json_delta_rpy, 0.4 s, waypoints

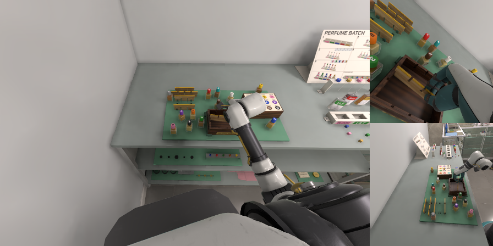R 451 -364 78, 0 -1 -100, 95 -30 1, 0, tips 15 38 124, 23 54 125, 6 52 125, -10 41 58, -22 41 53. Base. Camera 64 -25 656, 57 -16 -80, -28 -96 0

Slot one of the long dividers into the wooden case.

{"arm": {"position": {"x": -13.2, "y": 4.6, "z": 2.1}, "rotation": {"roll": -0.5, "pitch": -1.9, "yaw": 0.7}, "thumb": {"thumb_x": 0.8, "thumb_y": 7.6, "thumb_z": -2.4}, "index": {"index_x": -0.2, "index_y": -2.4, "index_z": -1.2}, "middle": {"middle_x": -0.2, "middle_y": -3.3, "middle_z": -1.4}, "ring": {"ring_x": -0.2, "ring_y": -1.0, "ring_z": 0.9}, "little": {"little_x": 0.1, "little_y": 0.7, "little_z": -0.6}}, "base": {"forward": 0.1, "left": 0.0, "turn_left": 0.0}}
